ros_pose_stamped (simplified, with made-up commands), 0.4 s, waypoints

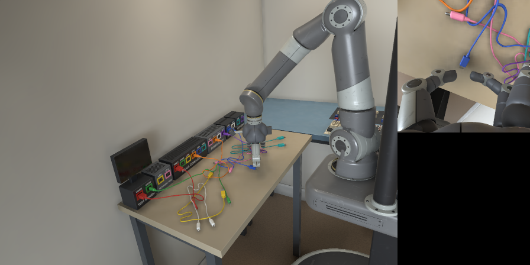R 412 27 39, 1 0 -100, 51 -86 0, 26, tips 0 -26 158, 30 125 157, 0 23 160, -30 123 159. Base. Camera -143 940 653, 63 -67 -40, -76 -64 -13
pose: {position: {x: 0.4118, y: 0.0269, z: 0.0388}, orientation: {x: 0.964, y: 0.264, z: 0.003, w: 0.001}}
gripper: {position: 0.0261}
thumb: {thumb_x: 0.0000, thumb_y: -0.0263, thumb_z: 0.1580}
index: {index_x: 0.0303, index_y: 0.1250, index_z: 0.1567}
middle: {middle_x: 0.0000, middle_y: 0.0232, middle_z: 0.1601}
ring: {ring_x: -0.0303, ring_y: 0.1227, ring_z: 0.1589}
base: {forward: 0.0000, left: 0.0000, turn_left: 0.000}

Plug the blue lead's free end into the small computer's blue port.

pose: {position: {x: 0.4185, y: 0.0294, z: 0.0334}, orientation: {x: 0.970, y: 0.243, z: 0.003, w: 0.001}}
thumb: {thumb_x: 0.0000, thumb_y: -0.0269, thumb_z: 0.1581}
index: {index_x: 0.0303, index_y: 0.1250, index_z: 0.1569}
middle: {middle_x: 0.0000, middle_y: 0.0231, middle_z: 0.1602}
ring: {ring_x: -0.0303, ring_y: 0.1251, ring_z: 0.1567}
base: {forward: 0.0002, left: 0.0000, turn_left: 0.000}
